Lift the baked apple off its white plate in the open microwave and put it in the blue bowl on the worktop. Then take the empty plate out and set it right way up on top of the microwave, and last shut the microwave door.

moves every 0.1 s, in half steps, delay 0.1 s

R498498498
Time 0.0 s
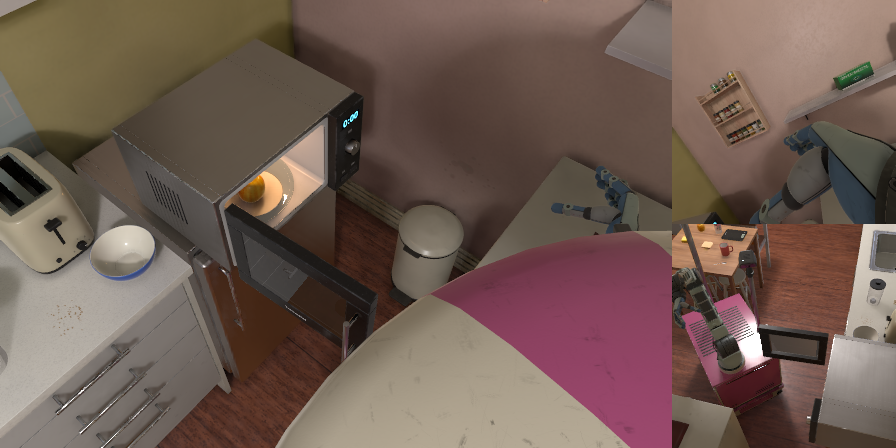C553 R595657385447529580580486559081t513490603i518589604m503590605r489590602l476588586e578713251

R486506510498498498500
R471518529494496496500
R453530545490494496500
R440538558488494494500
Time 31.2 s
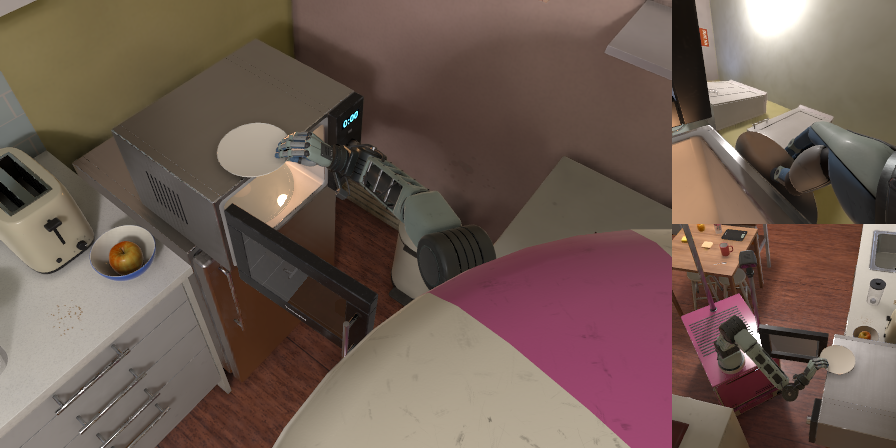C553 R471721466401512508486407465000t514535603i517546605m503542604r489539601l477540591e555703383

Rt500499500i500501500m500501500r500502500l500502500
Rt499498500i499503500m499503500r500503500l500503500
Rt498498499i499504499m500504499r500505500l499504500
Rt498493500i500508500m500509500r499513501l499512501
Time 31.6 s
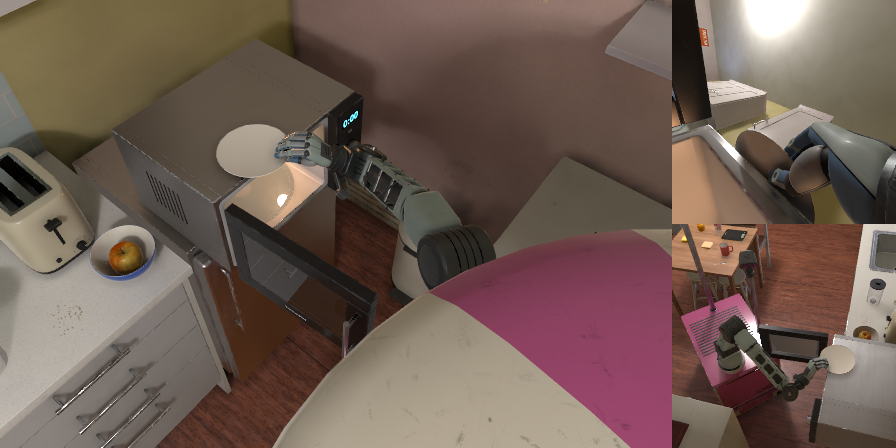C553 R471721466401512508486407466001t516532604i518548606m503544605r489541601l478542591e555703383

Rt498483500i500515500m500514501r499521501l499517501
Rt498479500i500513500m500516501r500518500l500520501
Rt499488501m500512501r501512500
Rt500497500i500503500l501508499
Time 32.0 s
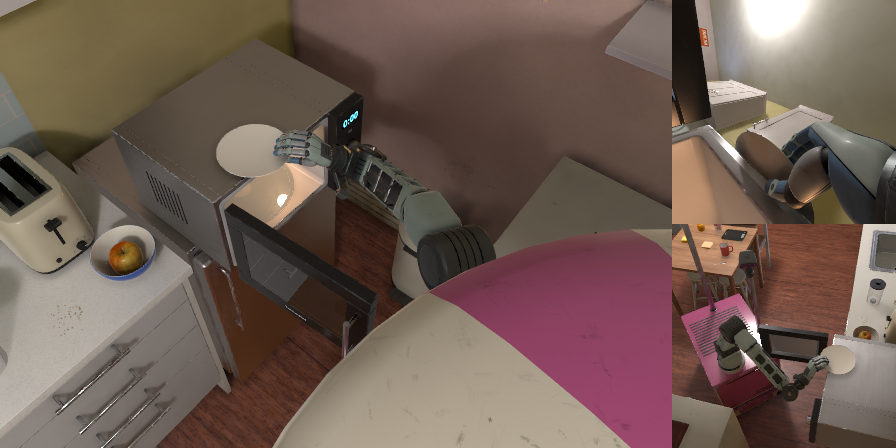C553 R471721466401512508486407465030t513517604i517561605m503558605r488560602l476559592e555703383

hold
hold
R508496496494502496500
R524492489486502490500
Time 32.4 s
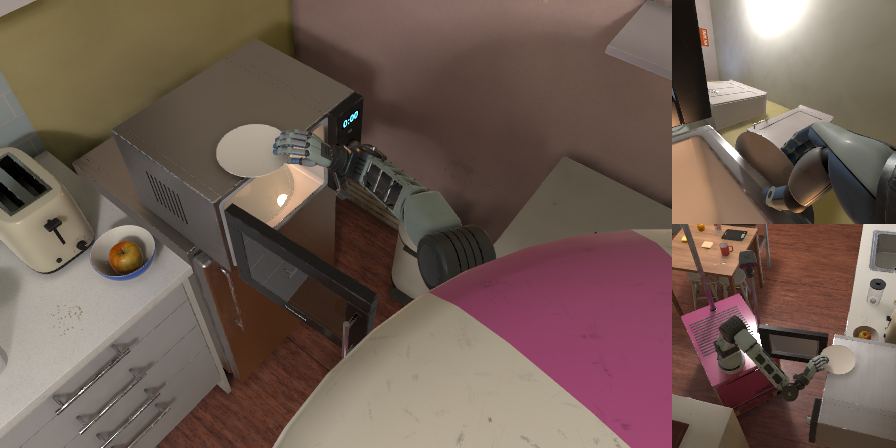C553 R471721466401512508486407465038t513514604i517565605m503564605r489565602l477567591e555703383

R531486479480502485500
R531482469473504481500
R525476465471506479500
R515472464473508475500
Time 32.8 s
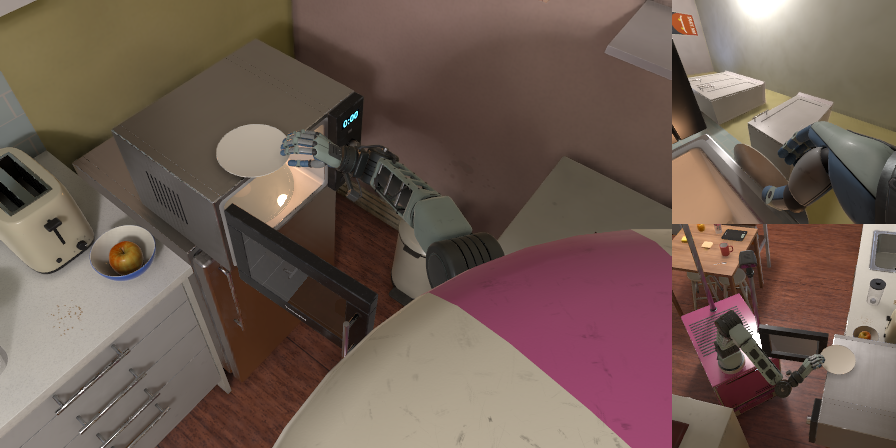C553 R477719463403523508476405480038t513514604i517565605m503564605r489565602l477567591e558698374

R497472472477510473500
R478476489481510471500
R466482507487512474500
R458488515493512480500
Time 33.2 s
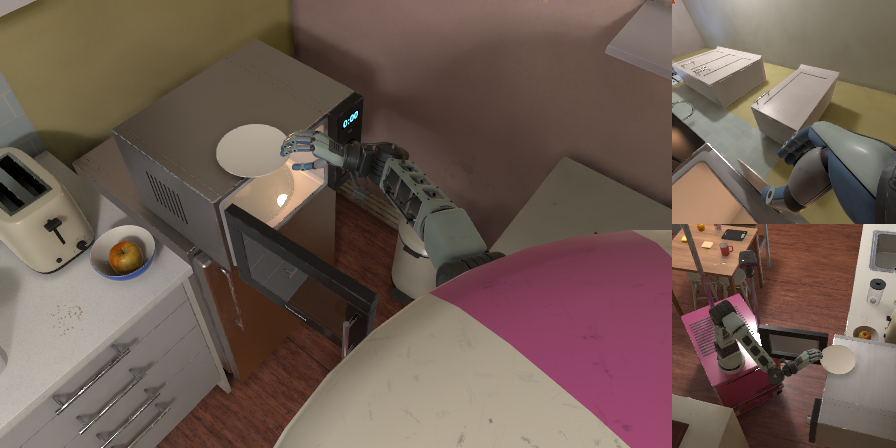C553 R477714458410543508457410499038t513514604i517565605m503564605r489565602l477567591e559692361

R455494519498508484500
R455496519500506488500
R455498521502506490500
R455498519502504492500
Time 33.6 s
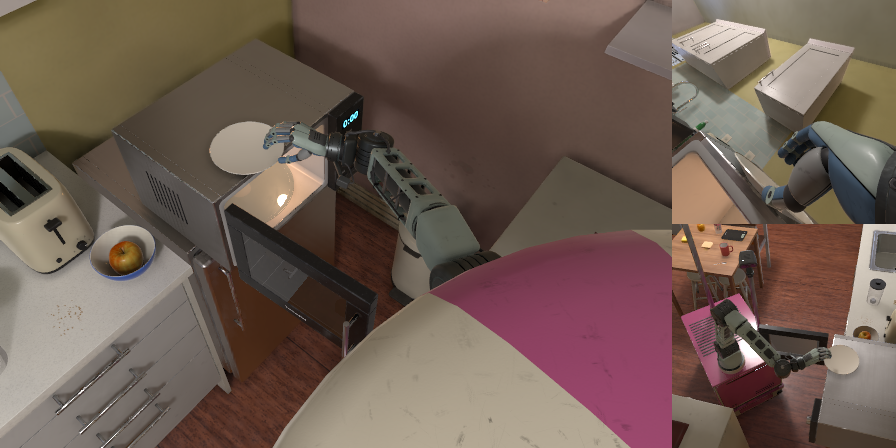C553 R468713462417554512446416505038t513514604i517565605m503564605r489565602l477567591e556693362

R460498517500504494500
R466498515
R478496507502502498500
hold
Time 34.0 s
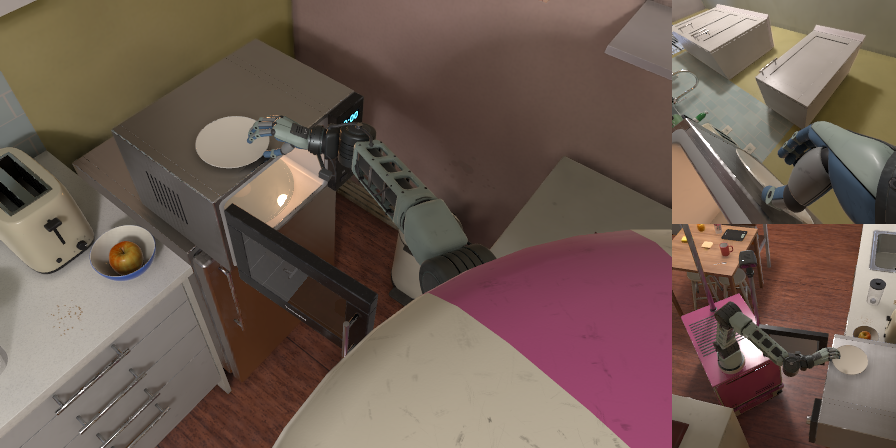C553 R459713467420558515442419507038t513514604i517565605m503564605r489565602l477567591e553695366

R498498498
hold
hold
hold
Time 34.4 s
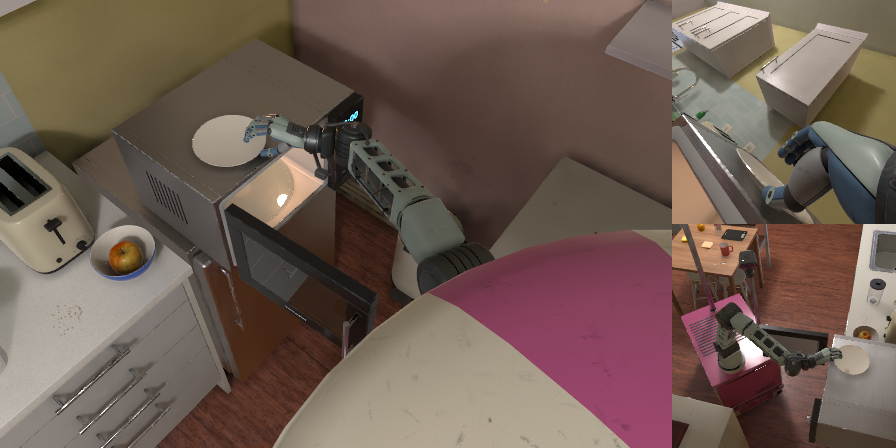C553 R458714467420558515442419507038t513514604i517565605m503564605r489565602l477567591e553695367

R499480482t499504501i500496500m500495500r500496500l500495500
R499462466504502498500t499505501i500495500r500495500l500494500
R498452444506502496500t500505500i500495500m500495500r500495500
R496454424506502494500t500506499i500497499m500498499
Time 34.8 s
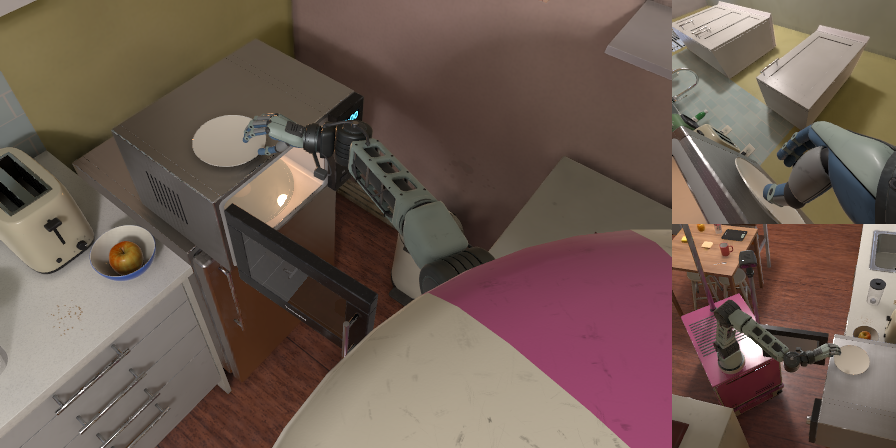C553 R458709463421559517441419506030t512517605i517561605m503560605r489561602l477562591e553694363

R491470408508500492500t501517496i500491498m500495499
R491488400508500490500t500501500i501500500m501500500
R489502396506500488500t500496501m500501501
R489512396504498486500i500504501
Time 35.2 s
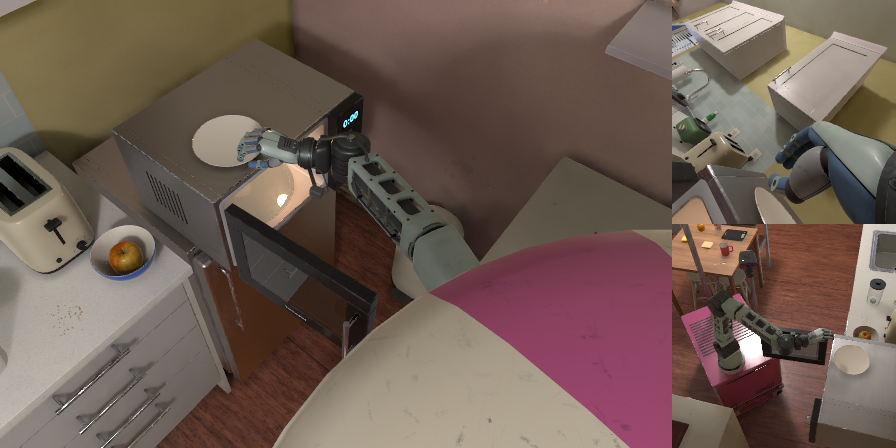C553 R456704443425563520436423502018t513526603i518556605m504557605r489559602l477561591e557689347

R489520396504498484500m500501500
R491524398504498484500
R493528402503498482500
R497536406501498482500
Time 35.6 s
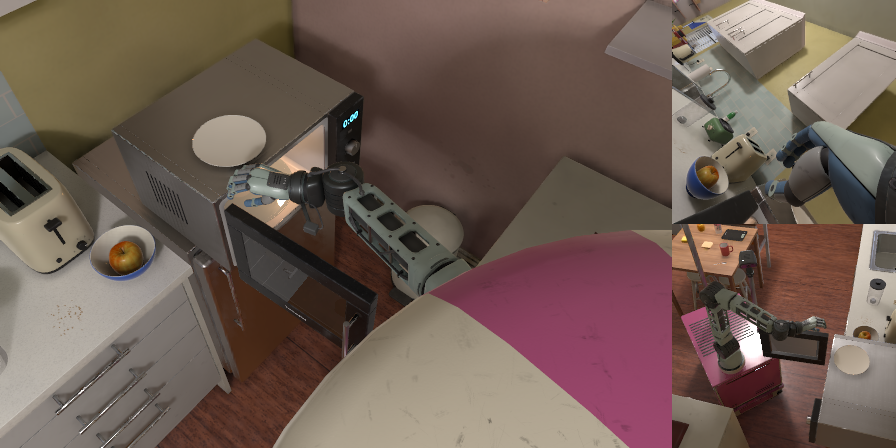C553 R454710421432571521428431499026t513520605i517559605m504559605r489559602l477561591e561687330

R502542418501498482500
R508548432499500482500
R510548446499500482500
R513544458500498484500
